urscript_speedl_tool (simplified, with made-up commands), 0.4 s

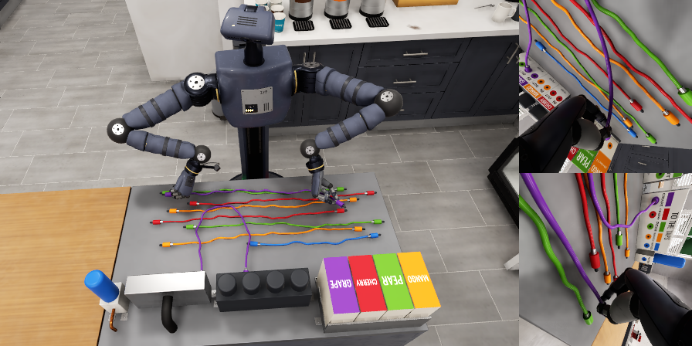R -374 1152 794, -75 65 12, 6 24 -97, 0, tips 15 37 125, 16 55 126, 6 45 63, -10 43 56, -22 41 51. L 271 1080 715, 82 40 -40, 56 -67 48, 0, tips 15 -44 122, 16 -62 125, 6 -45 63, -10 -43 56, -22 -42 51. Base. Camera 2052, -1 79 62, 100 2 0

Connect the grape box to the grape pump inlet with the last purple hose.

right: speedl(in_tool([-0.038, -0.012, -0.035, 0.32, -0.30, -0.54]), a=5)
right: rq_move(255)
right: set_thumb([-0.002, -0.005, 0.005])
right: set_index([-0.002, 0.008, 0.005])
right: set_middle([0.000, 0.000, 0.000])
right: set_ring([0.000, 0.000, 0.000])
right: set_little([0.000, 0.000, 0.000])
left: speedl(in_tool([-0.003, -0.010, 0.007, 0.02, 0.00, -0.10]), a=5)
left: rq_move(254)
left: set_thumb([-0.003, 0.008, 0.010])
left: set_index([-0.003, -0.010, 0.012])
left: set_middle([0.000, 0.000, 0.000])
left: set_ring([0.000, 0.000, 0.000])
left: set_little([0.000, 0.000, 0.000])
set_base([0.000, 0.000, 0.000])
